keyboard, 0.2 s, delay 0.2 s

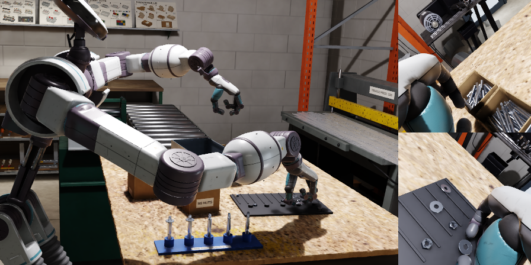R 361 602 1675, -3 100 -1, 86 3 51, 18, tips 24 31 133, 26 85 136, 8 54 93. L 130 393 2149, 0 100 0, -100 0 0, 8, tips 24 -38 133, 26 -79 136, 9 -54 93. Base. Camera 615, 1 21 98, 100 -4 0

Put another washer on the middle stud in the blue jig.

R> x6 thumb 0 5 0 index 0 -6 0 L> x1
